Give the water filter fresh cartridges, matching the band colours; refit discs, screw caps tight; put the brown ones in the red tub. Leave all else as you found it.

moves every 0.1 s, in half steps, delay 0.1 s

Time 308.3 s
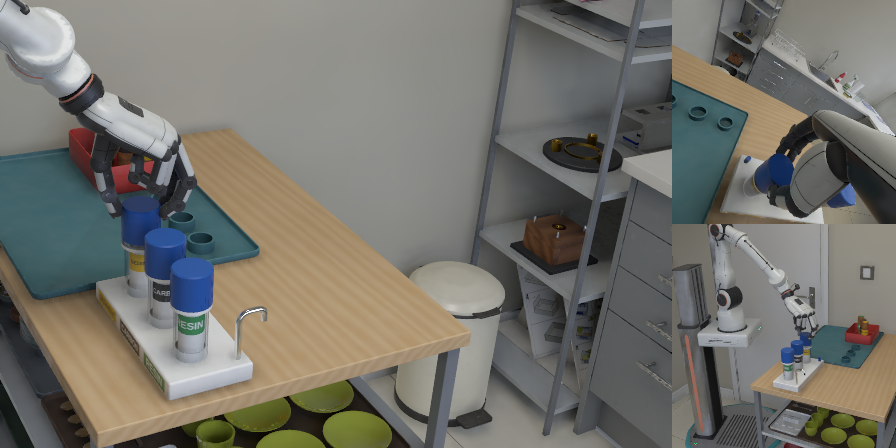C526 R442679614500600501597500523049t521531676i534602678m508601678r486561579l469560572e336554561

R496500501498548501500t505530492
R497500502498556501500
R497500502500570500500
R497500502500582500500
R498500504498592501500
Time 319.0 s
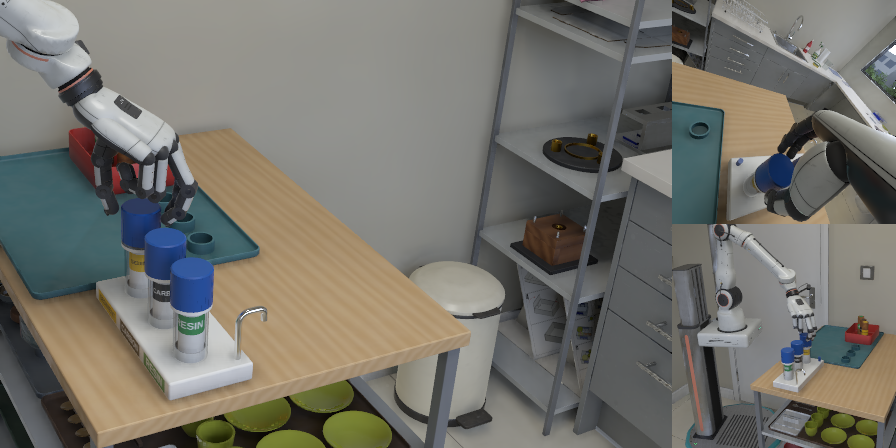C526 R442680614499600499600501497067t521522677i533610678m509610678r486557594l470556584e340554564

hold
hold
hold
Rt500503500i500497500m500497500
Rt500509500i500491500m500491500
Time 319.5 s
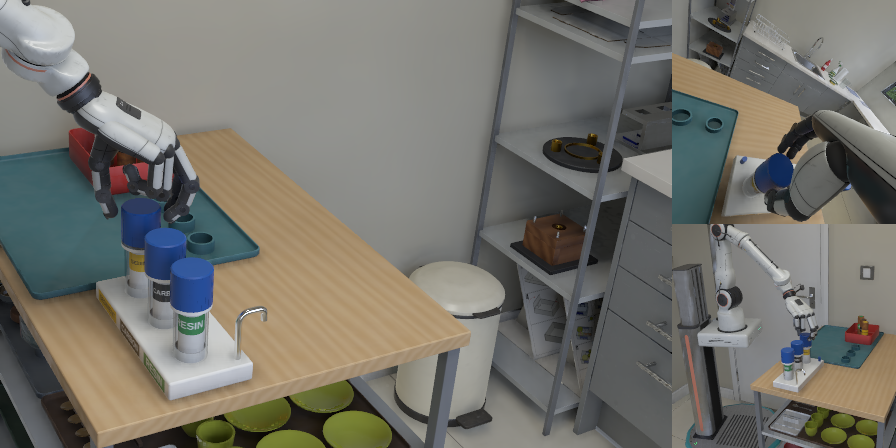C526 R442680614501600500599499511067t521523677i533610678m509610678r486557594l470556584e338554562

Rt500512500i500488500m500488500
R500498500501506502500t500508499i500497499m500497499r500501499l501500499
R500498500501528502500t501519496i499493498m500494498r500500496l501501497
R500500500500550500500t503532492i498487497m499489496l501501496
R501498502500570500500t503534491i498484497m499486496r500500496
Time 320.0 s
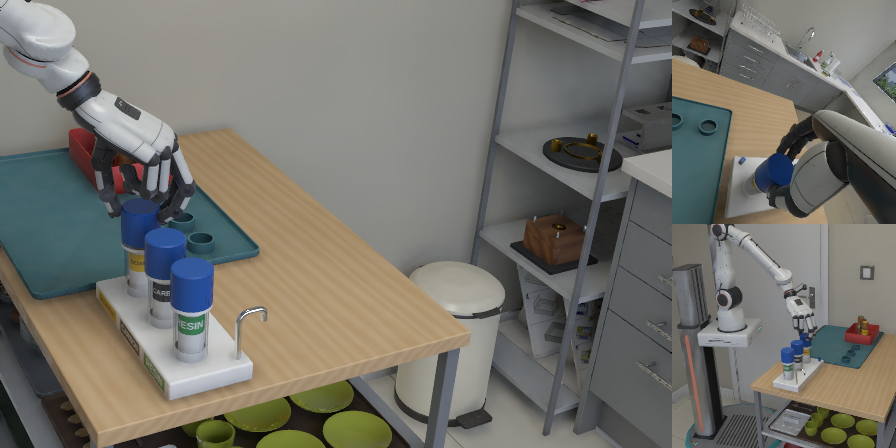C526 R441680614500600501600500496051t521531676i534604677m509602677r486557592l470556582e338554563

R501498502500584500500t504535490i498481496m499484495r500500496l501501497
R502498503500594500500t504536490i498481496r500500496l500501497
R504498502498600501500r500500496l500501497
R504498502498602501500r500501496l500501497
R503498500500604503500
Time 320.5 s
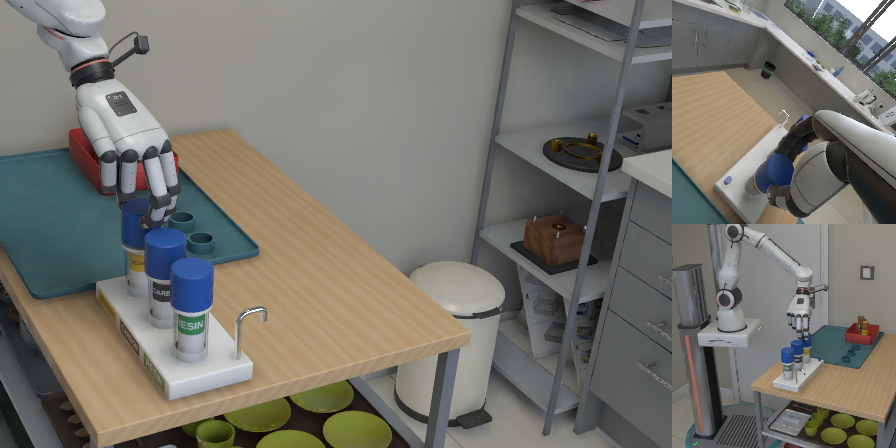C526 R441680614501600501562500422049t520531676i534602678m508601677r486557586l470558577e352557576

R503498500500604503500t506536490i498483496m500486496r499501496l500501497
R503498500500604503500
R504498499501604502500t506535490r499501497l500501497
R504498499501604502500
R503498498501606502500t506533491i498484497m500486496r500502498
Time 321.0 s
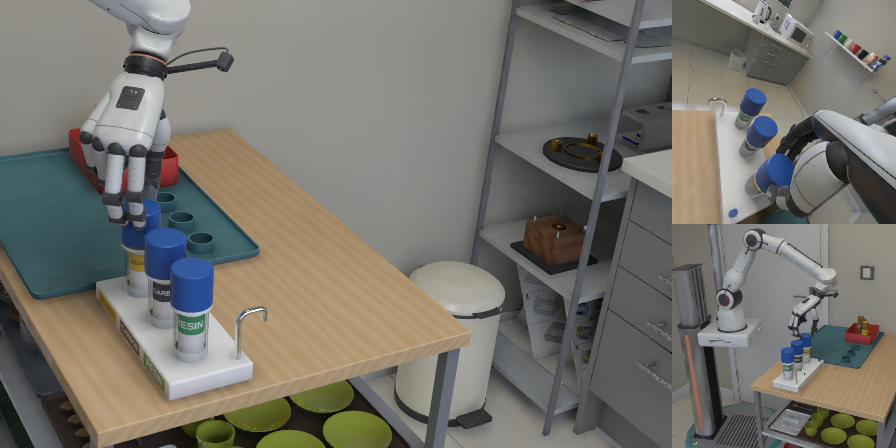C526 R442680615501600499467500406049t520531676i534602678m508601677r486558581l469559573e372567591

R503498498503604500500r500502499
R505500496503604500500r500502499
R503500495506602501500t506532492m500487496r500502499
R503498495504600499500t506531492
R501498494504596499500
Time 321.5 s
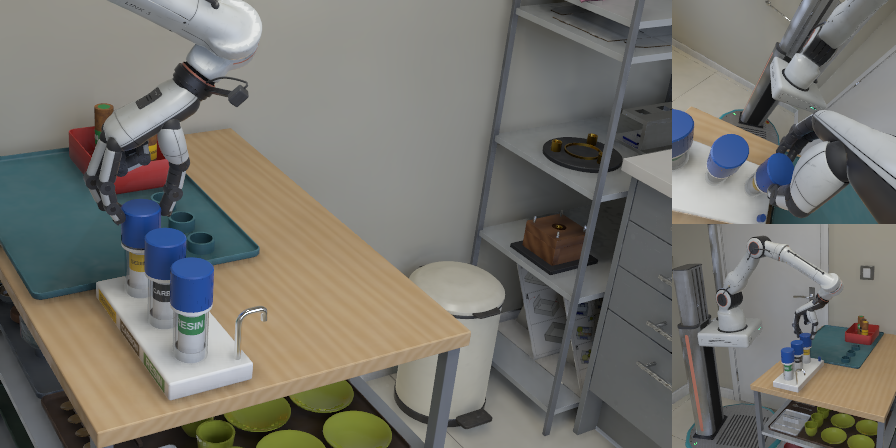C526 R442680615500600498403499476050t520531676i534602678m509601677r486561579l469560572e387575588

R501498494504568499500
R501498494504528499500
R501498494503506498500
hold
Rt505529493i498485497m500488497
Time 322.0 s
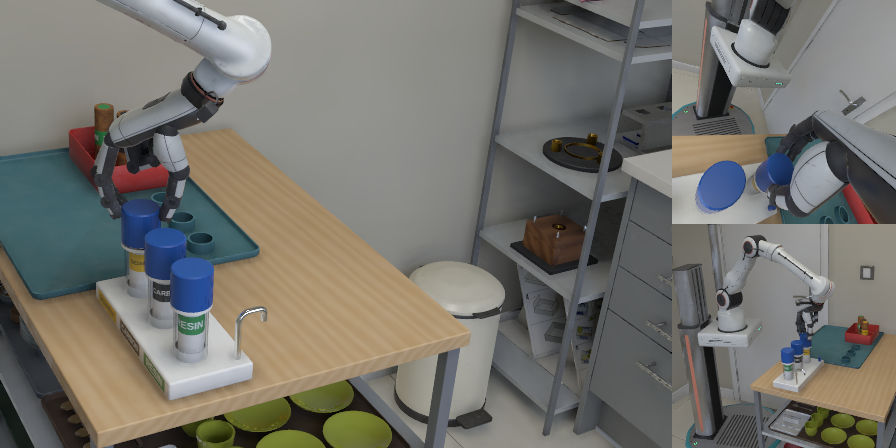C526 R442680615499600499401499517050t521531676i534602678m509601677r486561579l469560572e388574581

Rt503514498i499493499m500494499
Rt500499500i500500501m500499500
R499498496502498499500i500501500m500501500
Rt500499500i500501500m500502500
R500500497499474498500t500499499i500502499m500502499
R499498498499438498500t500497500i500503500m500503500
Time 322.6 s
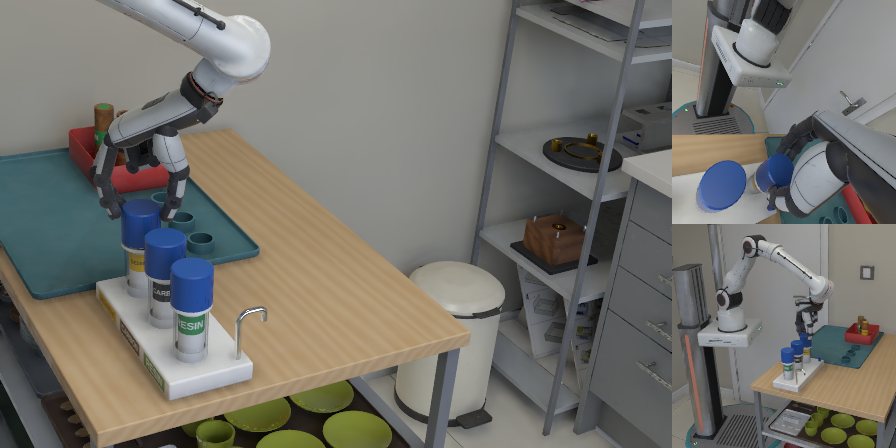C526 R442680615499600500401499513055t520529677i534605679m508604678r486561579l469560572e388573581

R498498501499414498500t501493500i500507500m500507500r500499502l500499502
R498498501499402498500i500505500m501507500r500497509l501497508
R497498500497396500500t501497500i500502500m501503500r500498507l501498505
R497498500497394500500l501498508
R498496501496396498500r500497505l501499506
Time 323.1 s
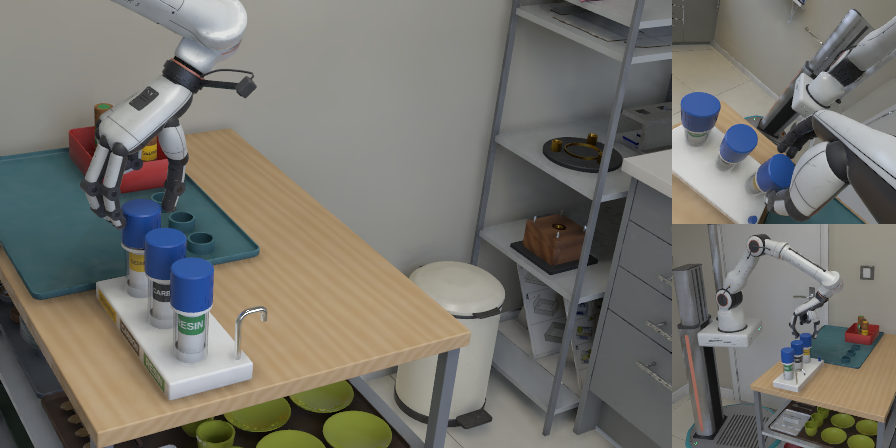C526 R442680615500600501426501432067t521523676i534610678m509611678r486559586l470557578e384573589

R497498500496394498500r500497505
R497498500496396498500r500498504l500500502
R497496500497396500500r500501502l500500501
R497496500497394500500r500501502
R496496498499396498500
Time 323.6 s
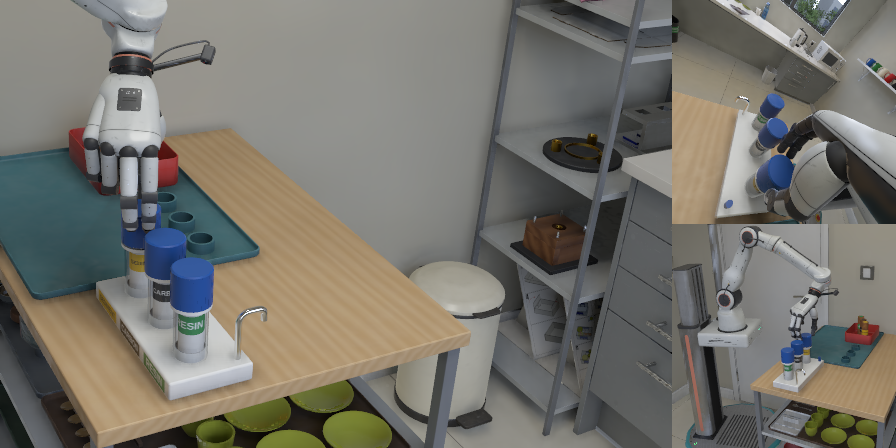C526 R442680615499600500517501402066t521523676i534610678m509610678r486556592l470556584e367564588

R496498498499396498500
R498498497500396497500
R498498497500398497500
R496498498500404497500
R496498498500414497500
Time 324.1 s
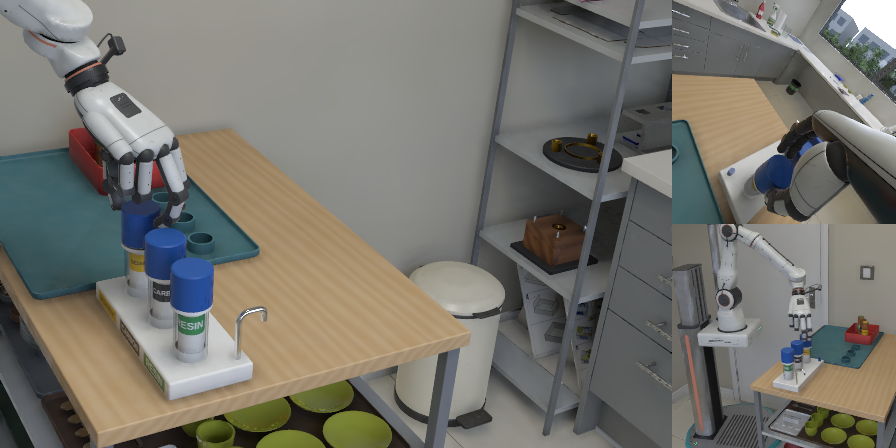C526 R442680614499600499592501460066t521523676i534610678m509610678r486557593l470556585e347555571

R498498497502428499500
R499498498502442499500
R500498497503466498500
hold
R500498500502498499500
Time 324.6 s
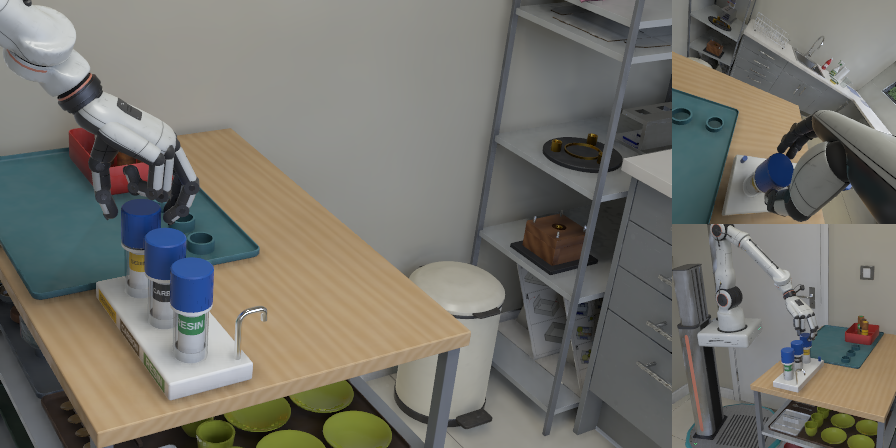C526 R442680614500600500599500512066t521523676i534610678m509610678r486557593l470556585e338554562

R500498500
hold
Rt500503500i500496500m500497500
Rt500508500i500491500m500492500
R499500498500502500500t500502500i500497500m500497500
Rt500509499i499495499m499496499r499501499l500500499
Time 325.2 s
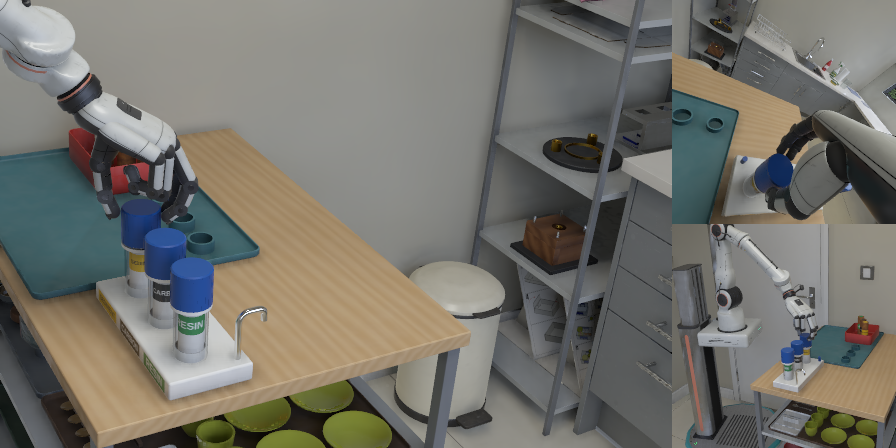C526 R442680614500600500599500511056t521527676i534604678m509605678r486557593l470556585e338554562

R500500500500506500500t501520496i499490497m499492497r500501496l500500496
R500500500500528500500t503533492i498483497m499485496r500500496l501501496
R500498500500550500500t503534491i498483496m500487496r500500496l501501496
R501498502500570500500t504535491i498481496m500486496r500500496l501501496
R501498502500584500500m500485496r500501496
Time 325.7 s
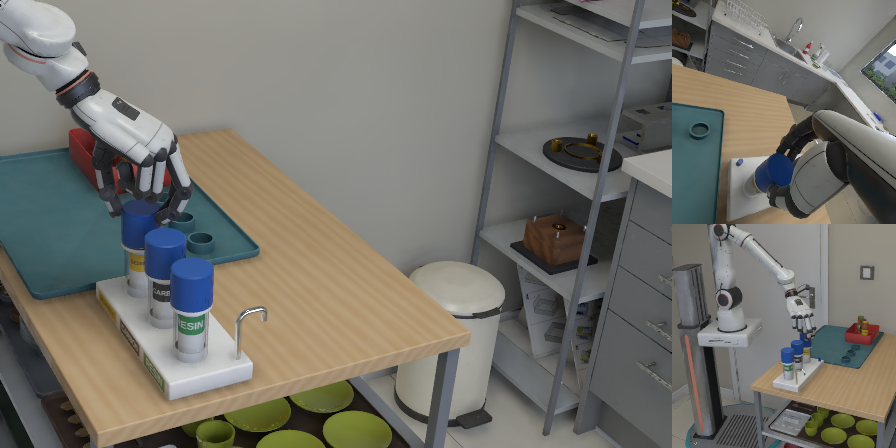C526 R441680614500600501599500483050t521531676i534603678m509602677r486557588l470557580e340554564

R501498502500592500500r500501496l500501497
R502498503498600501500r500501496l500501497
R502498503500606503500
R504498502501606502500t505536490m499487496r499501496l500501497
R503498500501604502500
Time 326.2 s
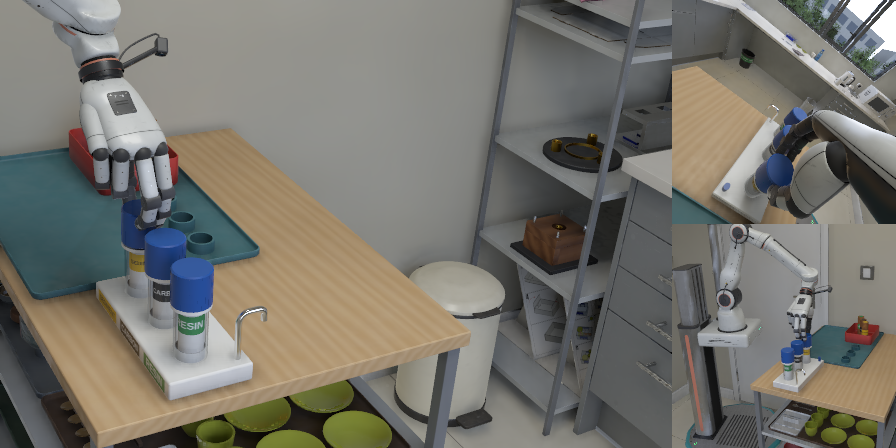C526 R441680614501600501545500411050t519530676i534602678m509601677r486558583l469558575e356558580

R503498500500602503500
R503500500500604503500t507536490r500502499l500501499
R504500499501606502500
R504498499503604500500
R503500498504604502500
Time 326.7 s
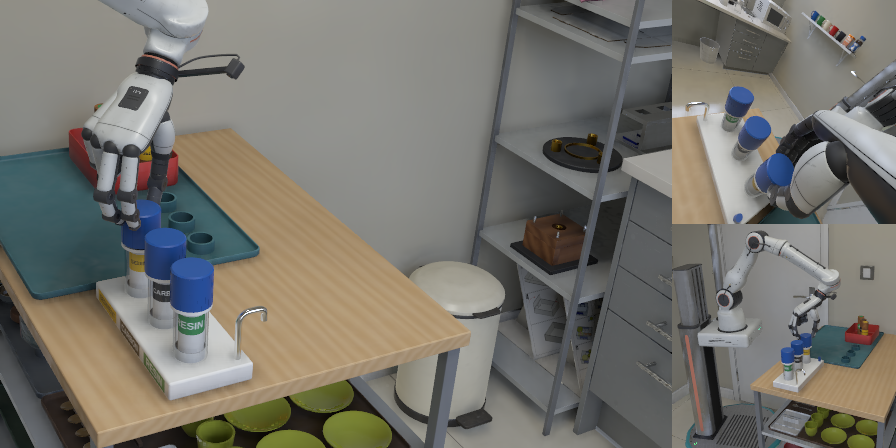C526 R442680615501600499449499414050t520531676i534602678m508601677r486560580l469560573e376570592

R505500496504604502500
R503498495503604500500
R503498495504600499500
R503500495504596499500
R501498494504566499500
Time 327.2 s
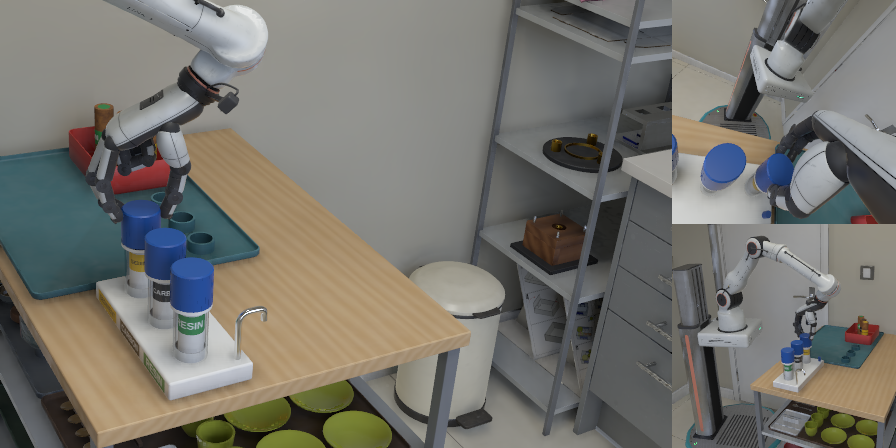C526 R442681615499600498400499495050t520531676i534602678m508601677r486560580l469560573e388575586

R501498494504528499500
hold
R499498496502500499500
hold
Rt507534491i497482496r499501499
Rt503516497i499492498m500493498
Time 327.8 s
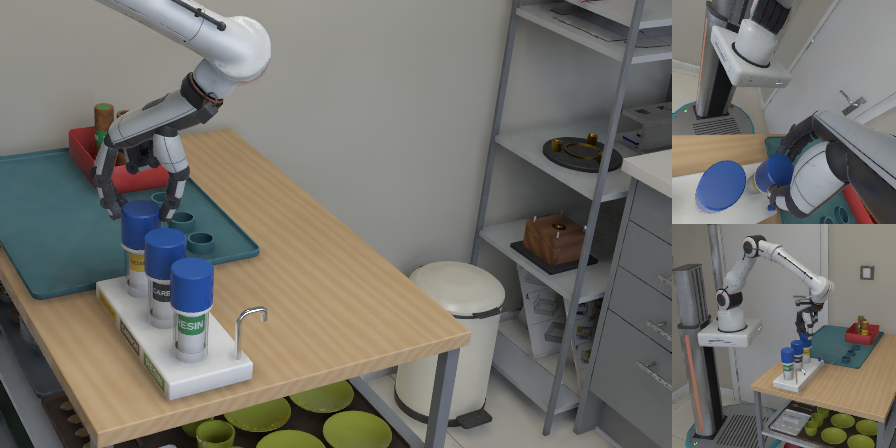C526 R442681615499600500401499516050t520531676i534602678m508601677r486560580l469560573e388574581

Rt499500500i501500500m500500501r500499500
Rt500499500i501501500m500501500r501499500
R500498497500498497500t500499500i500501500m500502500
R500500497500474497500t501499500i500502500
R500498497500438500500t500497500i500503500m500503500
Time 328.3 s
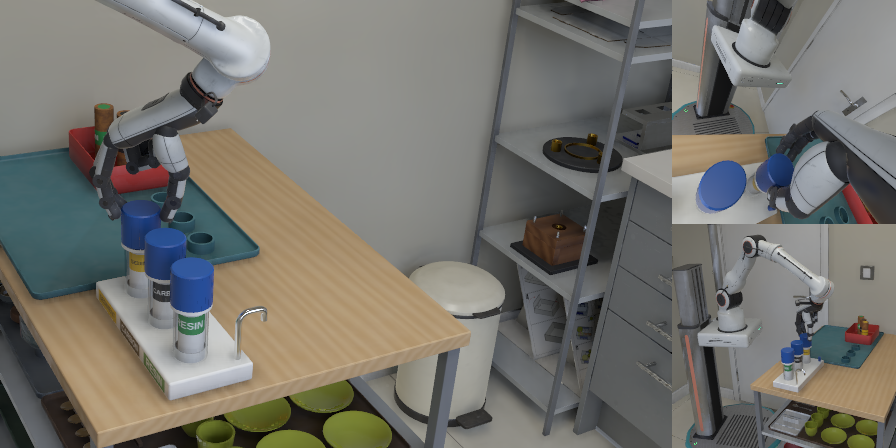C526 R442680615500600500401500516054t520529676i535605678m508604678r486560580l469560573e388573581

R500498500500414500500t500493500i500506500m501507500r499500505l500500503
R498498501497402500500t501494500i499504500m501508500r499498505l501497507
R496498501497396500500t501497500m501505500r500498510l502495506
R496498501497394500500m500500501l501497506
R497496500496396498500m500498500r500499506l500500504
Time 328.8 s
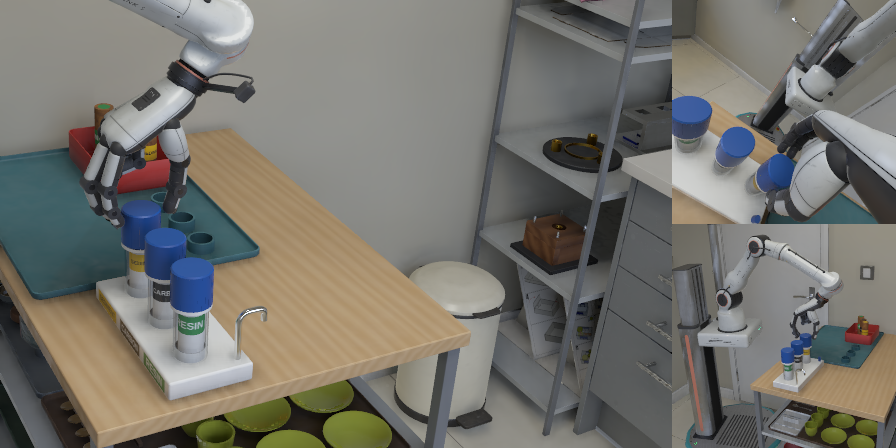C526 R442680615500600501420501440067t521523676i534610678m509612678r486558586l469557578e384574590

R497498500496396498500l500501504
R497498500497396500500r500500503l501500503
R497496500497394500500r500500502
R497496500498394497500
R497498500499396498500
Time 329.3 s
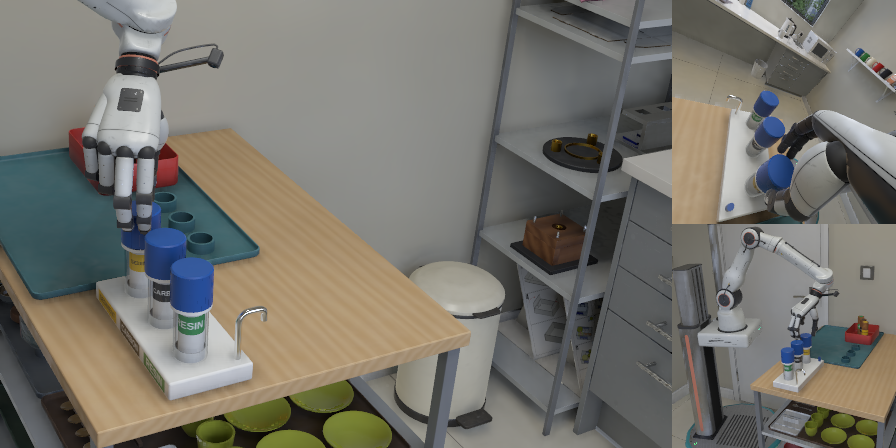C526 R442680615499600500507500400066t521523676i534610678m509610678r486557593l470556584e367564588

R498498497499396498500
R498498497500396497500
R496498498500400497500
R496498498500406497500
R498498497502416499500
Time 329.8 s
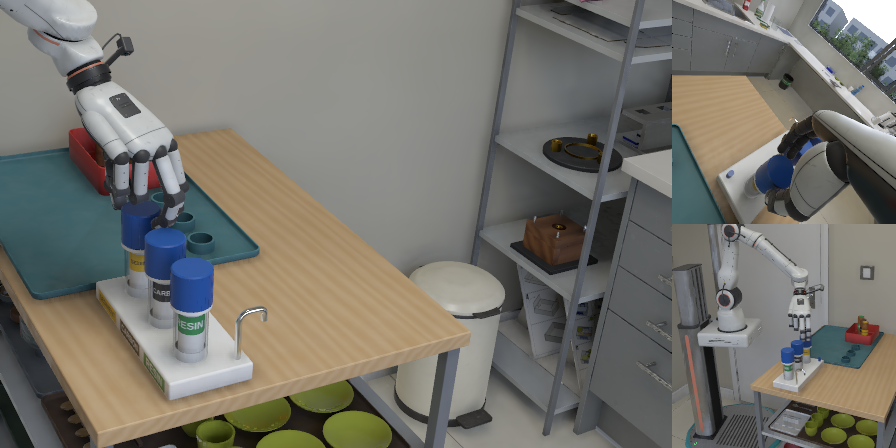C526 R442680614500600500588500452066t521523676i534610678m509610678r486557593l470556584e347555571

R498498497502432499500
R498498497502442499500
R499498498502462499500
hold
hold
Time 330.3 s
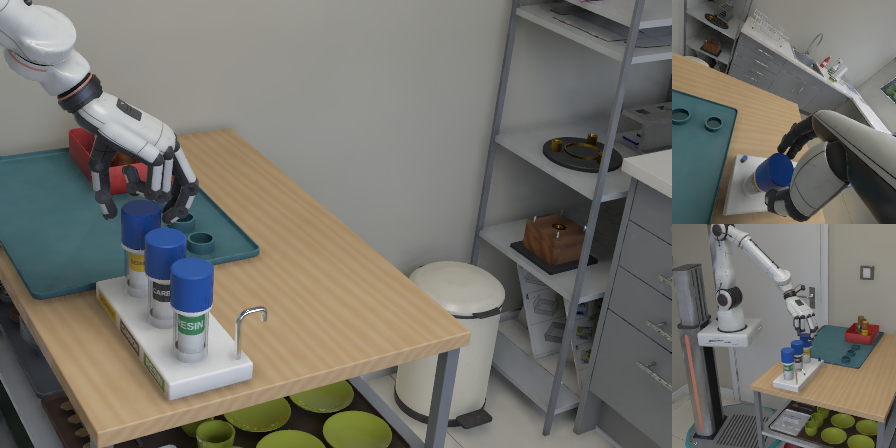C526 R442680614499600500599501511066t521523676i534610678m509610678r486557593l470556584e338554562

hold
Rt500504500i500496500m500496500
Rt500510500i500490500m500490500
R500500497500502500500t500512500i500488500m500489500
R499500498500506500500t500511500i500489500m500489500
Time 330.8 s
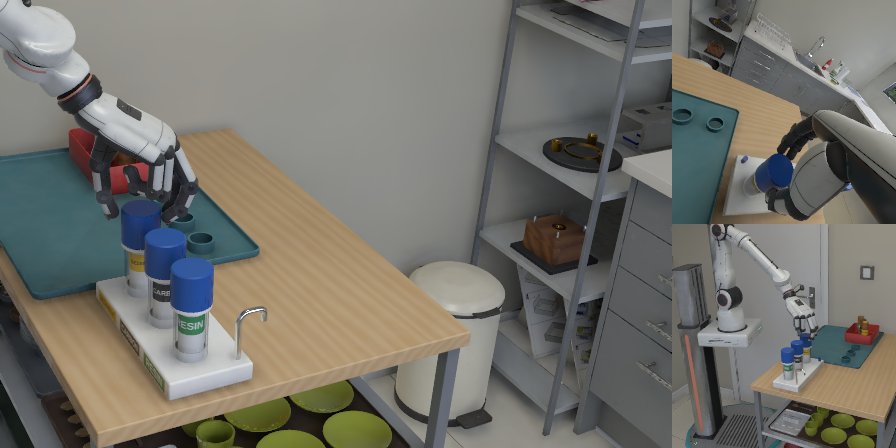C526 R442680614500600500599500511058t521527676i534606678m509606678r486557593l470556584e338554562

R499500498500528500500t501504499i499498499m500499499
R499500498500554500500t502517496i498493497m500494497r500501497l500500497
R498500501500574500500t503529492i498487496m499489495r500500496l501500496
R501500502500586500500t502531492i498484497m499487496r500500496
R501498502500594500500t502532492i498482497m500485496r500500496l501501496
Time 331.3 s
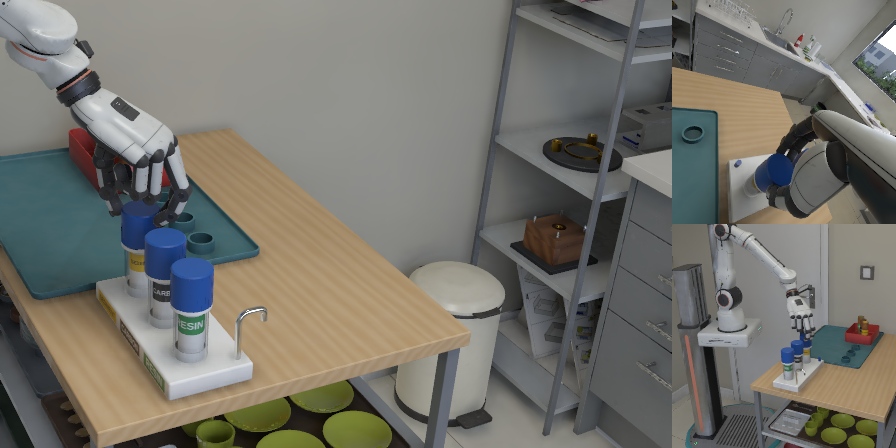C526 R441680614500600501597500474051t521530676i534603678m509602677r486557591l470556582e342554566

R501498502498600501500t503532492r500500496
R504500502498600501500r500501496l501501497
R503500500500600503500i498484496r500501496l500501497
R503500500500600503500
R503500500500600503500t506533491r499501496l500501497
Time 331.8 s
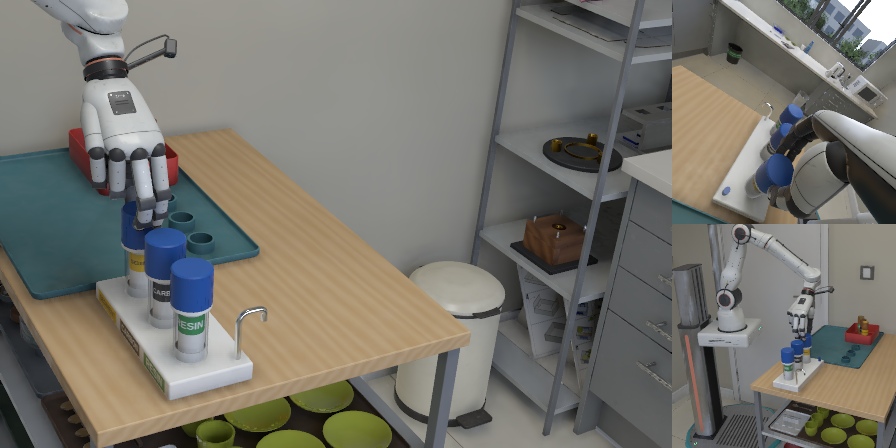C526 R442680614501600500536500407050t519530676i534601678m509601678r486558585l470557577e360560584

R503500500501602502500
R504500499504600502500r499501497l500501497
R503500498504600502500
R503500498504600502500t506532492r500502498
R503500498503596500500
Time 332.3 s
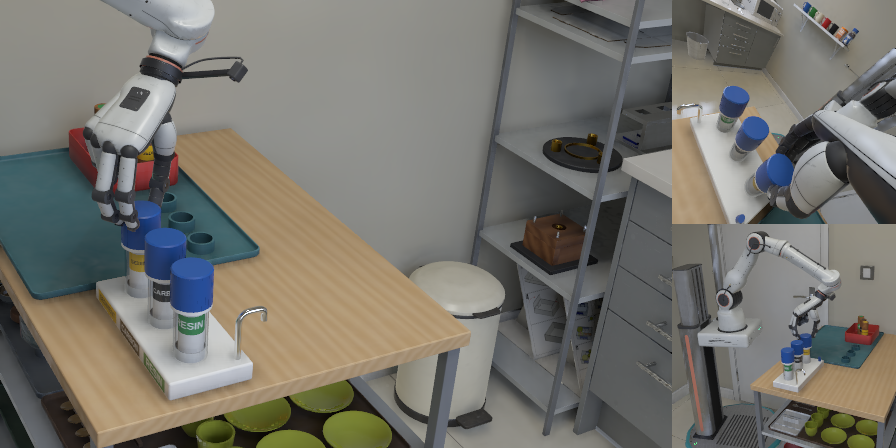C526 R442681615501600499443500418050t520530676i534601678m509601678r486559580l469559573e379571592

R503500498503588500500
R502500496503574500500
R502500496504560499500
R502500496504554499500t509532492m499485495r499501499
R500500497504550499500
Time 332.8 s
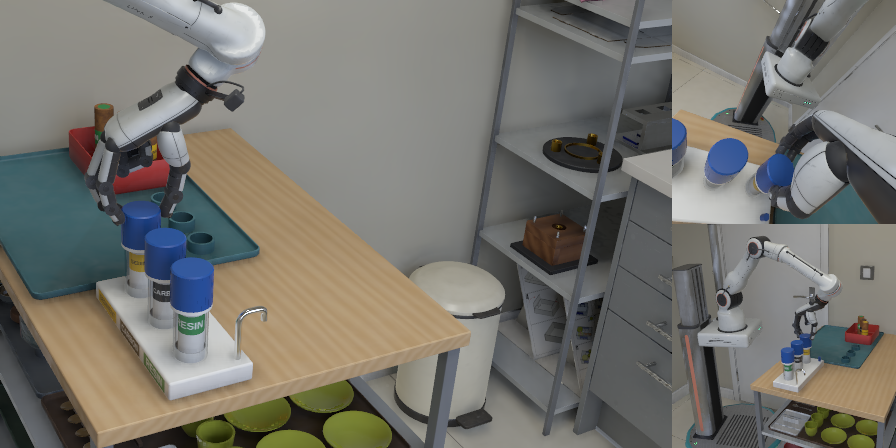C526 R442681615500600498402499480050t517531676i535601678m509602678r486560580l469559572e388575586

R500500497504534499500
Rt514532492r500501500
R500500500502506499500
Rt518532493
hold
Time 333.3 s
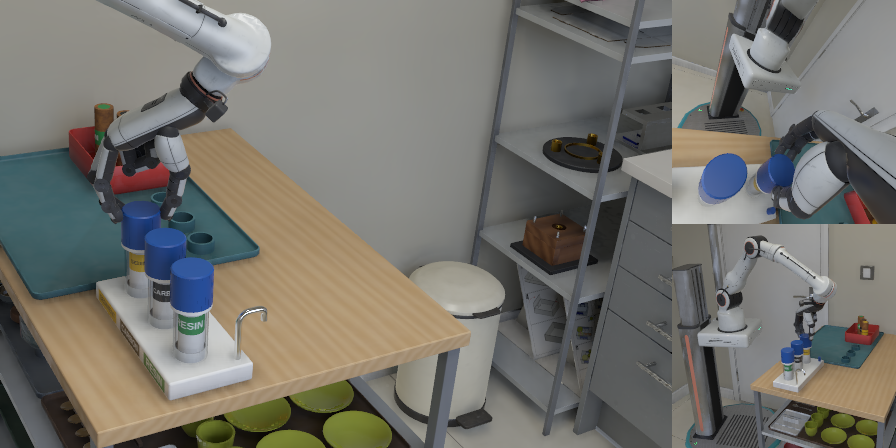C526 R442681614499600499400499504049t514532676i536600678m509602678r486561579l469559572e389574583

Rt516527494i496487497m499486496
R500500500502504499500t506511498i498494499m500494498
Rt499500500i500501500m500501500
R500500500502504499500t499499500
Rt499498500i500502500m500501500
R500500500500500500500t500498500m500502500
R500498500t500495500i500504500m500504500r500500501l500500501
R499480498t504491500i499510500m500510500r500500504l500499502
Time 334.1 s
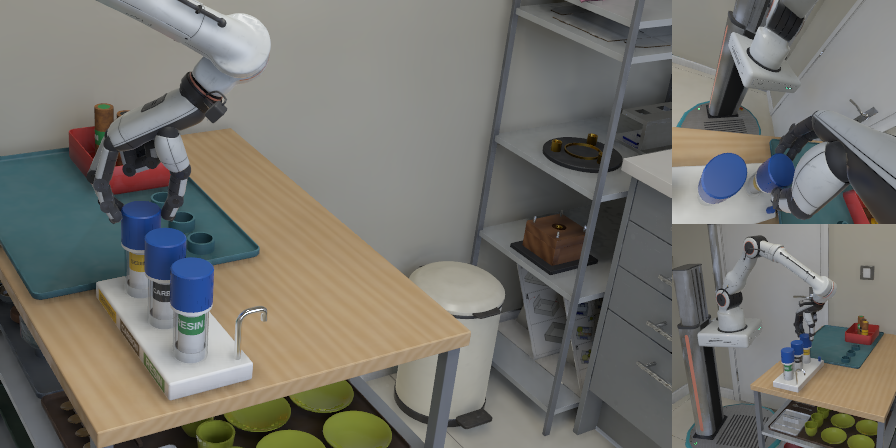C526 R442681615499600500400499504054t513529676i536604678m509605678r486561579l469559572e389574583

R496456498500504497500t506487501i499517500m500514500r500499506l501497508
R492430496t506484501i498517500m500516500r500495507l501498505
R487410493t504483500i499516500m500516500r500497508l502497505
R473404486t502485500i499512500m500513500r500500505l501498504
R460410478r500501505
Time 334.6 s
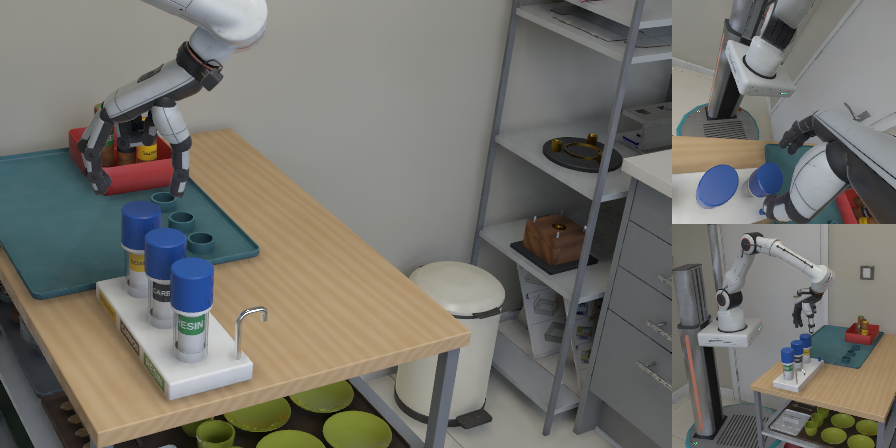C526 R441667614501600500400501505094t520510677i534625678m509625678r486557588l469556579e383570580

R459428477t501496500m500503500r500500503l500500503
R465448479
R480472488498500504500r500499501l500501502
hold
R497502500
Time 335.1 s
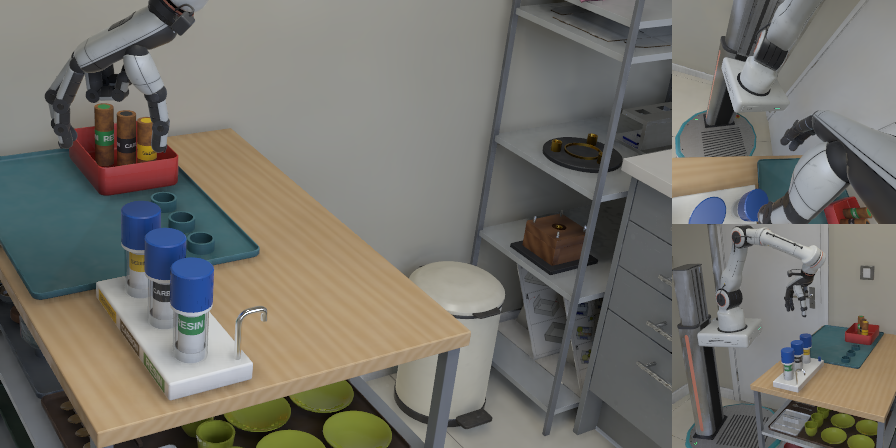C526 R433649609501600501400501505110t521501677i534632678m509632678r486557593l470555583e371562575

hold
hold
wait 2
R498498497
hold
hold
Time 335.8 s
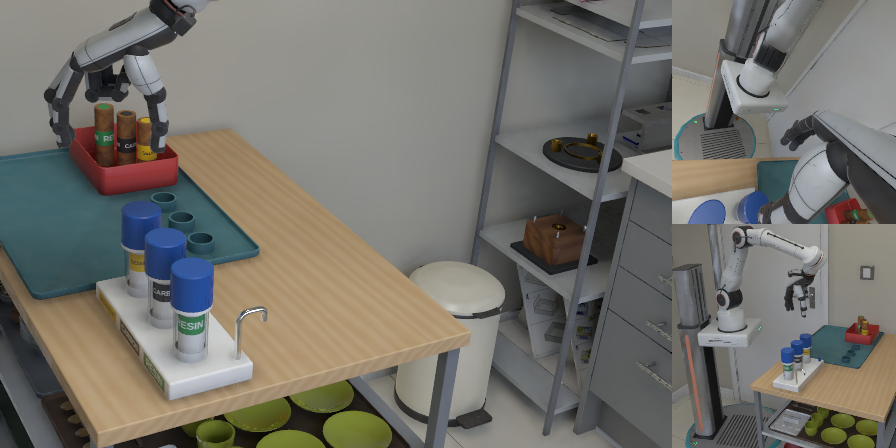C526 R433650609500600500400500505110t521501677i534632678m509632678r486557593l469555584e372563575

hold
hold
hold
hold
hold
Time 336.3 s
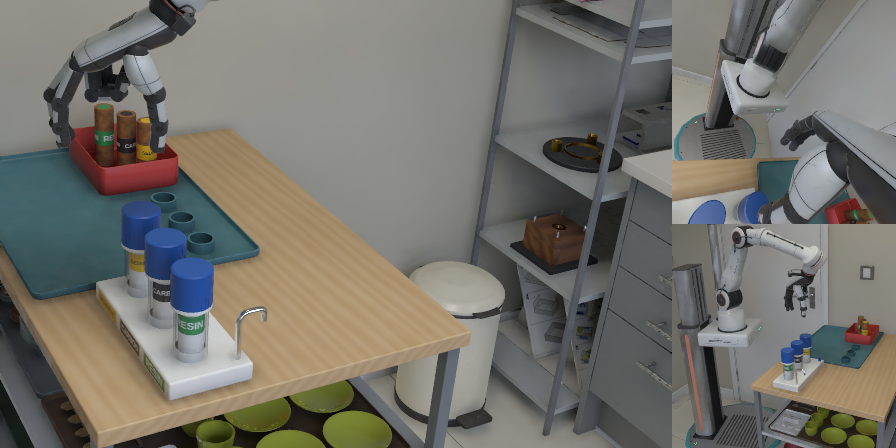C526 R432650609500600500400500505110t521501677i534632678m509632678r486557593l469555584e372563575

hold
hold
hold
hold
hold
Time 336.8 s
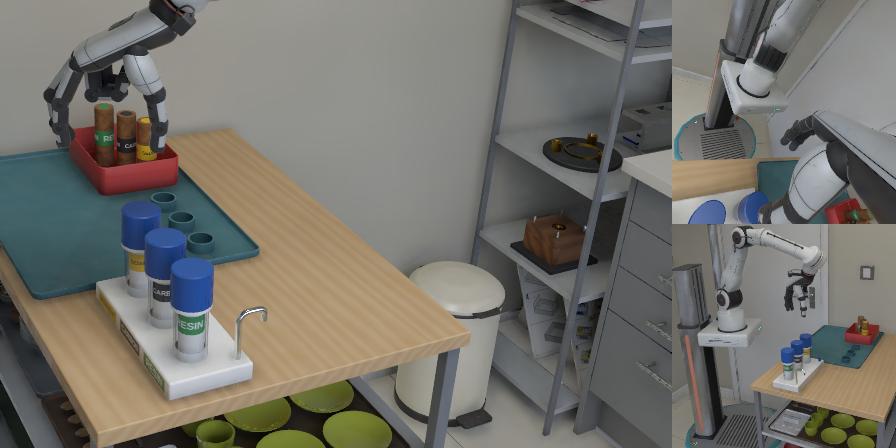C526 R432650609500600500400500505110t521501677i534632678m509632678r486557593l469555584e372563575

done
